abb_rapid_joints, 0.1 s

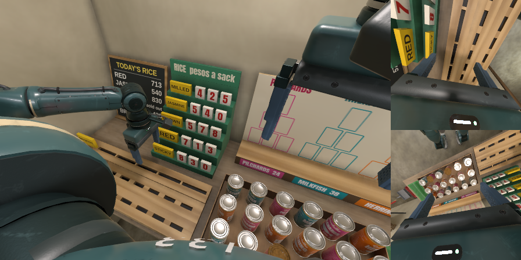R joints 123 16 -81 107 -54 97 -84, 288 3 471, 0 0 -100, 0 100 0, 110. L joints 13 85 -29 118 78 -77 130, 338 405 160, 1 0 -100, -99 -16 -1, 91. Torso joints 490. Base. Head 34 43. Camera 98 47 623, 60 41 -68, 56 -83 0
T_ROB_R: MoveAbsJ [122.9,15.7,-80.8,107.0,-54.1,96.6,-84.0], vmax, fine, tool0;
T_ROB_R: g_MoveTo 110.0;
T_ROB_L: MoveAbsJ [12.7,85.3,-29.0,117.7,78.1,-77.5,130.1], vmax, fine, tool0;
T_ROB_L: g_MoveTo 90.7;
Set_torso [490.0];
Set_base [0.0,0.0,0.0];
Set_head [34.3,42.9];

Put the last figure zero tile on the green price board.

T_ROB_L: MoveAbsJ [8.4,98.6,-32.1,114.7,88.0,-64.8,121.6], vmax, fine, tool0;
T_ROB_L: g_MoveTo 109.7;
Set_base [-0.1,0.0,0.0];
